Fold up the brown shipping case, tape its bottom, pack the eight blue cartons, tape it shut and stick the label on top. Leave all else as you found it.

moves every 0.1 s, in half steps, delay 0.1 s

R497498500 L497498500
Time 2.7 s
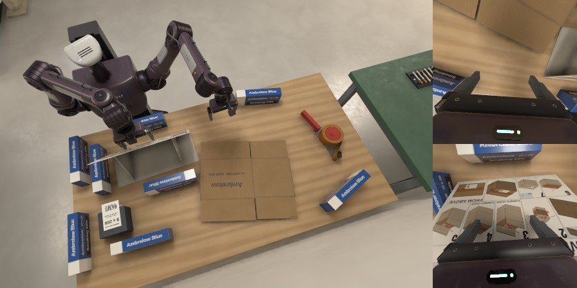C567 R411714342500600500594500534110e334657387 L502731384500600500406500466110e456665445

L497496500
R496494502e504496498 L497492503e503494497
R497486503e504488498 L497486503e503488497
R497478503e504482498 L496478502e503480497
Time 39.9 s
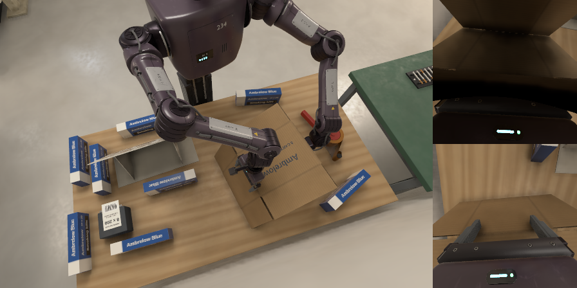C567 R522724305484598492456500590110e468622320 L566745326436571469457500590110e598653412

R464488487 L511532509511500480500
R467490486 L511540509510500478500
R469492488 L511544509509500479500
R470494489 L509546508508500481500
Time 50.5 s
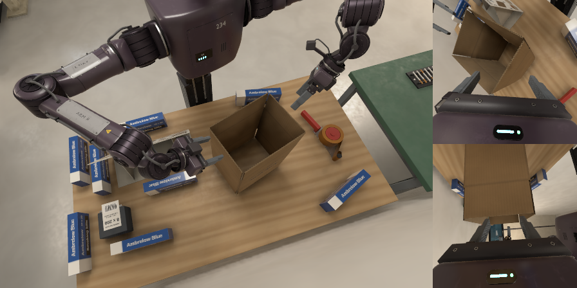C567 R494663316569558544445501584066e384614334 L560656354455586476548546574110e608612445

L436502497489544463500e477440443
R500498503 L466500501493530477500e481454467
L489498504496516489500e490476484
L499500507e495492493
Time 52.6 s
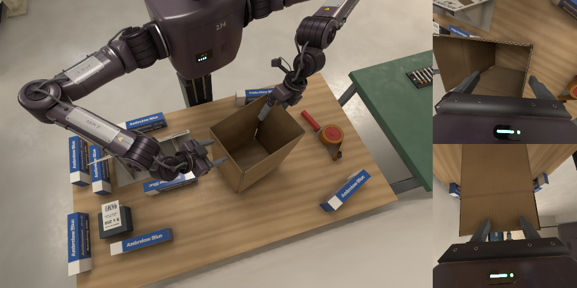C567 R499674318568558545445499583066e386616332 L544670350471594482578534552110e604602428

R541508533 L461508479
R540516530 L464514478e483490458
R539522529 L464520478e484496459
R536528526 L465526480500500500500
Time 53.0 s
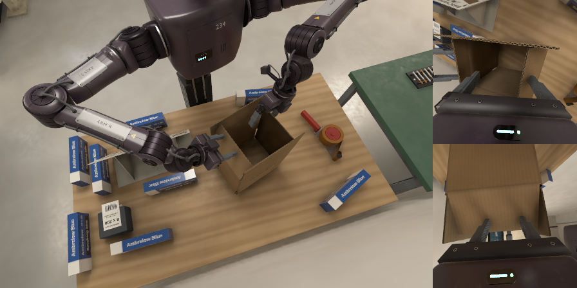C567 R508677324568558545445500584066e390616328 L536673345472594482579533552110e600600419

R528530523e529498480 L467534481501498496500
R523532519 L470540483503500493500
R519534518 L476546486507500488500
R514536514 L482550491512500482500
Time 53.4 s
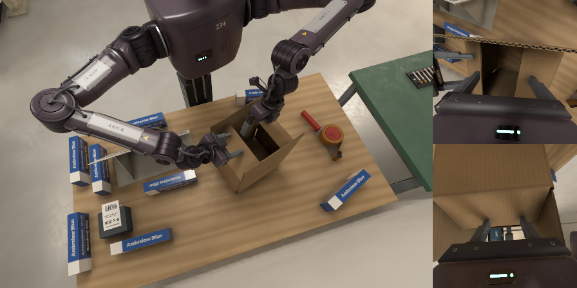C567 R513683327568558545445500584066e396616324 L530680341477596485580527553110e596600408

R508534509 L487550494515500478500
R505528507 L490546497516500477500
R502520504 L496536499513500477500
R489506494 L497524500508500483500
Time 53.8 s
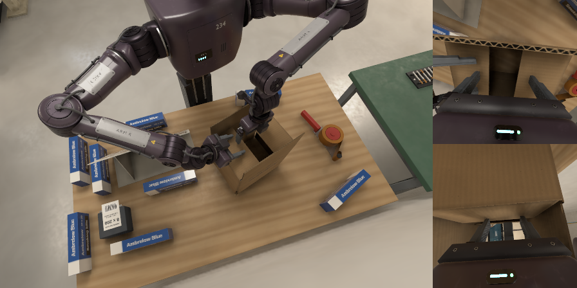C567 R515689329568557545445500583066e399618322 L527691339495600497583506555110e584599392

R468490479 L499510502503500493500
R449472464
R435460456 L502502504
R431456449
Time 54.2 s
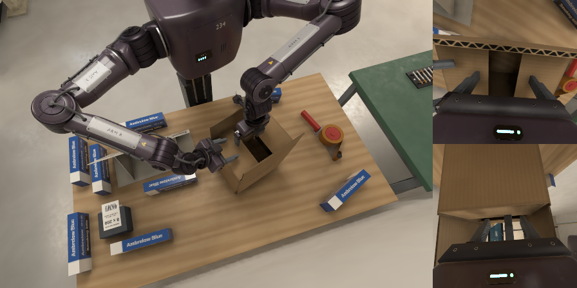C567 R507686323568557545445500584066e394618325 L527692339501600500583500556110e578599387

R430454444
R460454435503500497478
R509456425508500491500
R547462420508498486500
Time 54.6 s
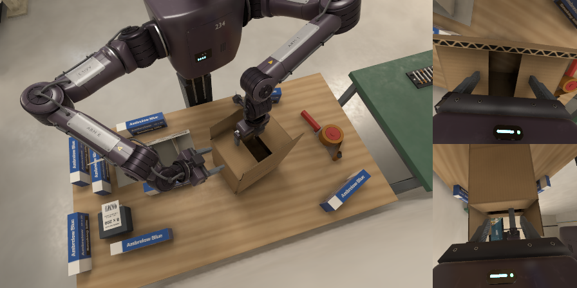C567 R496676309570555545446500584066e388617330 L527692339501600500583500556110e578599387

R566468422510498485500
R560472435508502486500
R545478454506502489500
R526484474503502493500
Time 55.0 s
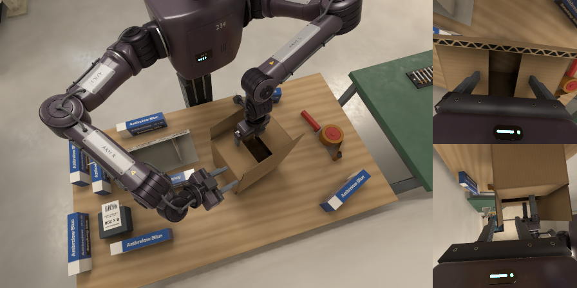C567 R509670293574545550445499583044e401617321 L527693338500600500583500556110e578599387

hold
R502496501
hold
hold
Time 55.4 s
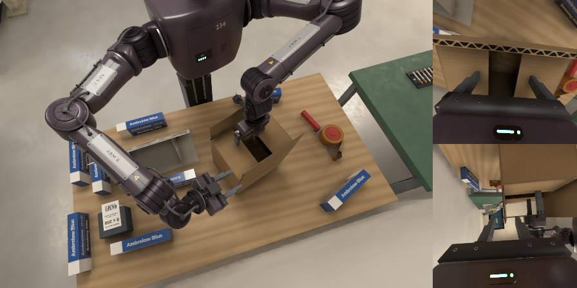C567 R511669291576542550445500584044e405618319 L527692339500600500583500556110e578599387

hold
hold
R502498504
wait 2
R502500504
hold
R505500504
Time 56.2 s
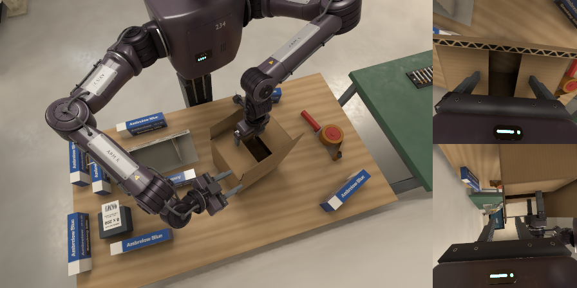C567 R511669291576542550445500584044e405618319 L527692339500600500583500556110e578599387

R517506511
R531516522
R541522528
R541522528
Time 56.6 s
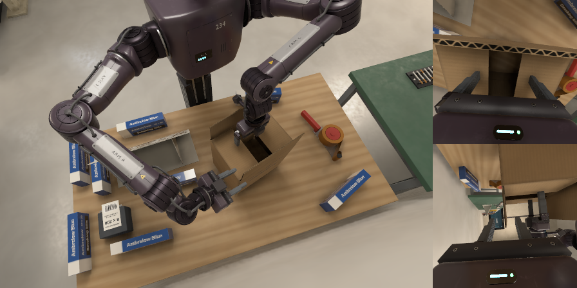C567 R516672294576542550445500584044e406620318 L527692339500600500583500556110e578599387

R537520527
R531514522500500500460
R517508514500500500460
R505500507500500500460
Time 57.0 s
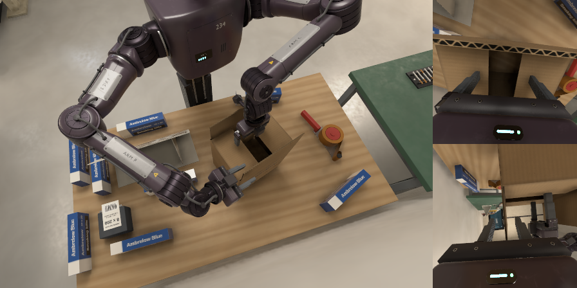C567 R523676298576542550445499583044e410623317 L527692339500600500583500556110e578599387

hold
R500498503
R500500503500500500469
hold
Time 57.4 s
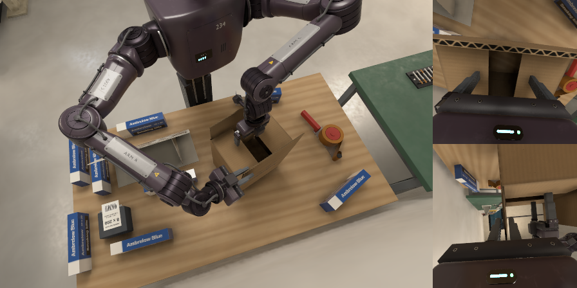C567 R523676298576542550445499584009e410623317 L527692339500600500583500556110e578599387

hold
R500498503497500500500
R497498507491500495500
R494500513482500488500
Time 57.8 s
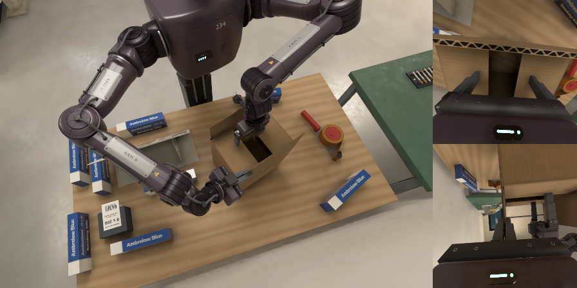C567 R523676299576542550445501584003e410623317 L527692339500600500583500556110e578599387

R488502521468500479500e462496515
R485506529456500472500
R481512533446500465500
R480518535440500462500 L503496503499498502500
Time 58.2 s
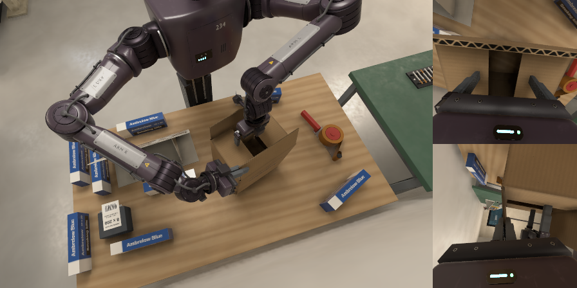C567 R520677303583540538448533579003e401623321 L527692339500600500583500556110e578599387

R481524533439500461500 L506470505498488506500
R483528530440498462500 L511440506496474512500e523468539
R487528526448498466500 L518418509495454522500e543462565
R491526521457500473500 L523406516495436535500e566488587
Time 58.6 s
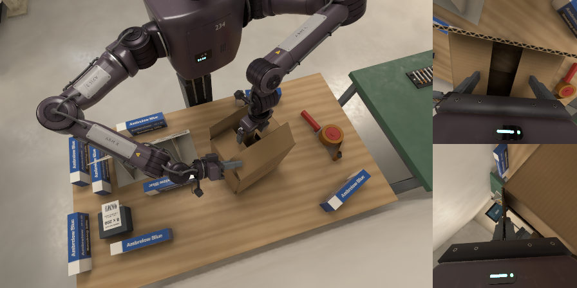C567 R516681309594527522465577554003e389627328 L528684339494600497574507567110e581596392

R496520515471500482500 L528414523496420546500
R498514509482500488500 L531430525500408554500
R499508507 L529444534506404559500
L519452546510404564500
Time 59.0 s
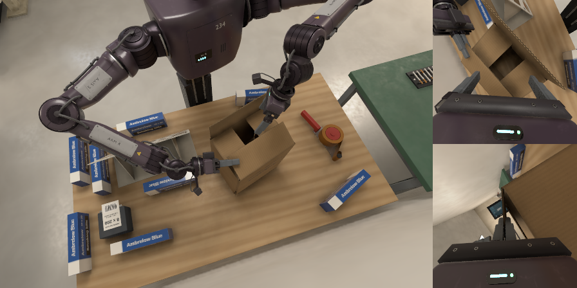C567 R515684310597519518476590537003e388631330 L534666343464592482514524596110e599600415

R501504506 L501470565514416563500
L488494575518432558500
L486530558513456541500
L493556531507476523500
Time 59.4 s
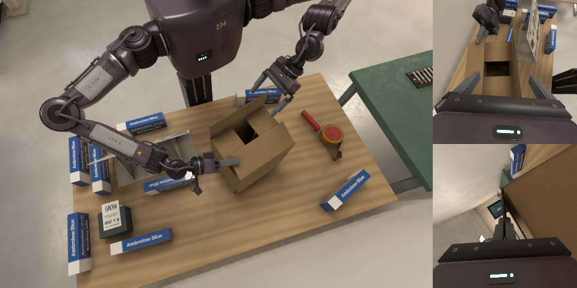C567 R515684311597519517476590537003e387631330 L534662357444574463451506587110e608617447

L505554497504490511500
L517536473
L526520462
L528508459
